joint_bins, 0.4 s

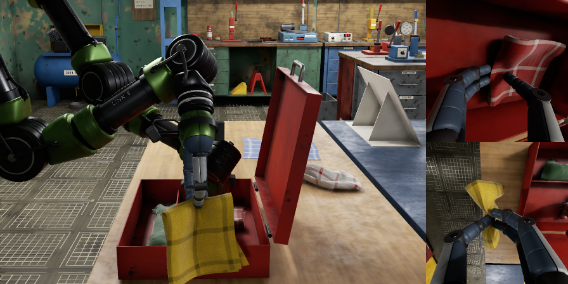R joints 0 11 112 -43 -111 -118, 507 -288 222, -1 0 -100, -14 99 1, 0, tips 0 -15 143, 12 -2 144, -12 -2 145. L joints -33 33 40 -46 -107 -55, 544 46 28, -1 28 -96, -2 96 28, 22, tips 0 20 146, 12 -19 147, -12 -19 147. Torso joints 760. Base. Camera 536 -1098 545, 0 96 -27, 100 0 0

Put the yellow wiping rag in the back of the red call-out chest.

128 128 128 128 128 128 0 128 128 128 128 128 128 128 128 128 125 130 130 135 128 129 45 128 128 128 128 128 128 128 128 128 128 128 128 128
